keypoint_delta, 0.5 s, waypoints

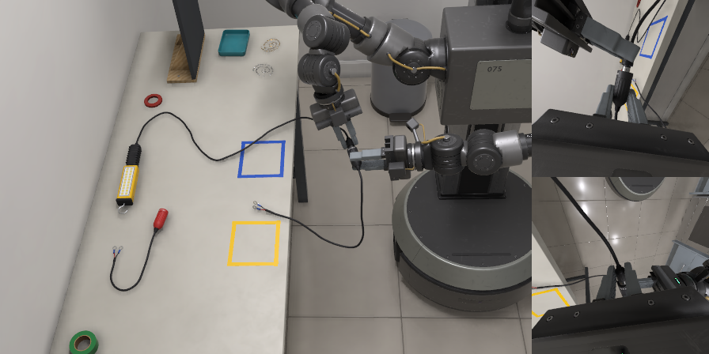R 74 1213 1118, 30 93 -22, 95 -26 16, 16. L 86 1214 1055, -98 16 13, 17 99 2, 24. Camera 1348, -8 76 64, 99 10 0

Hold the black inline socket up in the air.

R496500521515497507484505502 L503500491496476496504522496
